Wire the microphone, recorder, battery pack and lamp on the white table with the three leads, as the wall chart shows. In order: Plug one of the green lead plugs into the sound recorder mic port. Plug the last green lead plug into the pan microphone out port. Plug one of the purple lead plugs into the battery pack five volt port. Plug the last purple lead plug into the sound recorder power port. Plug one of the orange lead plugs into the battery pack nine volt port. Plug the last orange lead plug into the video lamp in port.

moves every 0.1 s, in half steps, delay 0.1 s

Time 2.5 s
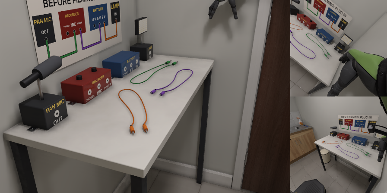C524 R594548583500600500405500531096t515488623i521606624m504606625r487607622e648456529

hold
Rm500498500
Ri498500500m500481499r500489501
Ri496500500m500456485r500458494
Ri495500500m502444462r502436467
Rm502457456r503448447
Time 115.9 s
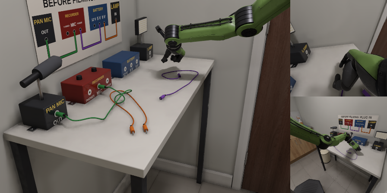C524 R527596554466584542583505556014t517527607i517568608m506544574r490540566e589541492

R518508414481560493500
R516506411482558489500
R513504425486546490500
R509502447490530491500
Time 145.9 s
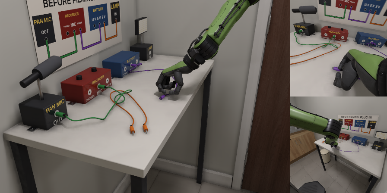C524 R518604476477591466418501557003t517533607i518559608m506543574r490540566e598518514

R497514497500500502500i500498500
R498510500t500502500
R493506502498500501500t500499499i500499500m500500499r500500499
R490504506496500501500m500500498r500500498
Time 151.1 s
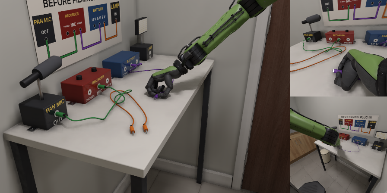C524 R508607478473581447410499544000t518535607i518557608m506543573r490540564e600527510

hold
R498506501504504499500t500503499i501498499m500500498r500500499
R497508503508506500500
R497512503t499502499i500499499m500501500
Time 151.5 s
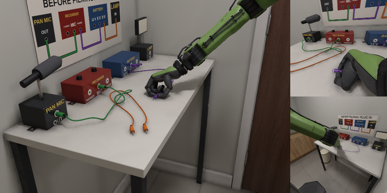C524 R508608478472582449411498545000t518535606i519557608m506543571r490540563e600527510

R500514502502502500500t499501500i499501500m500500503r500500502
R500512502500502500500t499500500i499503500m500500504
Rt499499501m500500502
Rm500500503r500500503
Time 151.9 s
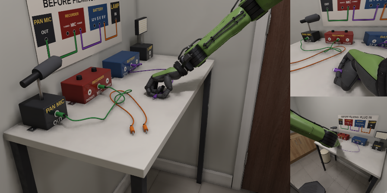C524 R508608478471582452412496547001t518535605i518559607m507543572r490540563e601529509

Ri500501501
Rt498499502m499500502r500500503
Rr500501503
Rt499500501i500499500r500501502
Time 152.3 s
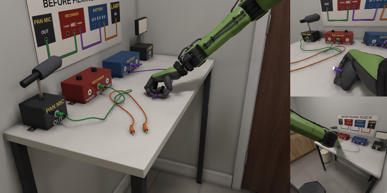C524 R508608478471583452412496547001t518535606i518560608m506543575r490539565e601529509

Rt500504499i501495498m500500498r500501499
Rt500508497i501492496m501500497r500500497
Rt500509496i501491495m501500497
Rm500500497r500500497
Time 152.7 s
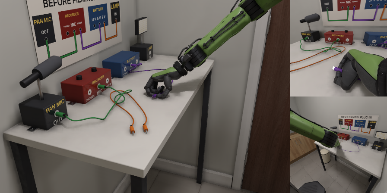C524 R507608478471583452412496547000t519537605i518558607m507543572r490540564e600529509

Rm500500497r500500497
Rm500500497
Rm500500497r501500497
hold
